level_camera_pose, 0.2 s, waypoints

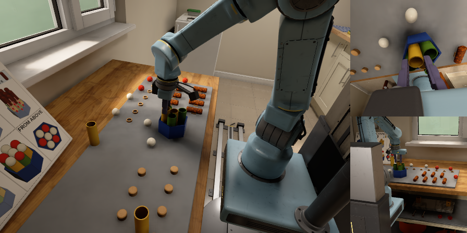R -2 377 557, -1 100 1, 24 -1 97, 29. Base. Camera 495, 5 59 81, 100 -8 0
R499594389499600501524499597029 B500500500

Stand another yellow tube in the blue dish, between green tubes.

R499596389499600502524499597026
